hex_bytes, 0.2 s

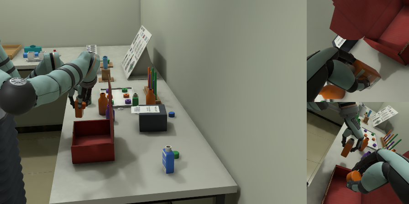R -255 439 1197, -28 96 4, 16 0 99, 20, tips 12 22 105, 18 54 105, 4 55 105. L -297 504 1347, 0 100 -2, -100 0 3, 24, tips 13 -20 105, 18 -56 105, 4 -56 106. Base. Camera 1383, 0 34 94, 100 0 0

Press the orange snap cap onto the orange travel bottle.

7EB87A8D47EE803816F158008008008008008008008008008F87D6942800800800E42800800800800800800800800800800800800
